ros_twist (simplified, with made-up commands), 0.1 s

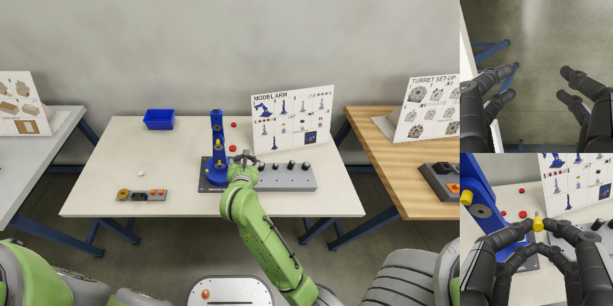R 496 -51 251, 85 -11 -52, -14 -99 -1, 7, tips 19 -9 146, 18 14 146, -18 6 146, -18 -4 146. L 185 604 202, 0 -1 -100, -100 0 0, 58, tips 18 37 146, 18 -37 147, -18 -37 147, -18 37 147. Base. Head 0 52. Camera 106 1 804, 61 0 -79, -1 -100 0

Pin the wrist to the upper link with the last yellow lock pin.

right_twist: {linear: {x: -0.019, y: 0.151, z: 0.185}, angular: {x: -0.08, y: -0.98, z: 0.25}}
right_gripper: {position: 0.000}
right_thumb: {thumb_x: 0.000, thumb_y: 0.000, thumb_z: 0.000}
right_index: {index_x: 0.000, index_y: 0.000, index_z: 0.000}
right_middle: {middle_x: 0.000, middle_y: 0.000, middle_z: 0.000}
right_ring: {ring_x: 0.000, ring_y: 0.000, ring_z: 0.000}
left_twist: {linear: {x: 0.000, y: 0.000, z: 0.000}, angular: {x: 0.00, y: 0.00, z: 0.00}}
left_gripper: {position: 0.058}
left_thumb: {thumb_x: 0.000, thumb_y: 0.000, thumb_z: 0.000}
left_index: {index_x: 0.000, index_y: 0.000, index_z: 0.000}
left_middle: {middle_x: 0.000, middle_y: 0.000, middle_z: 0.000}
left_ring: {ring_x: 0.000, ring_y: 0.000, ring_z: 0.000}
cmd_vel: {linear: {x: 0.000, y: 0.000}, angular: {z: 0.00}}
head: {pan: 0.00, tilt: 0.00}
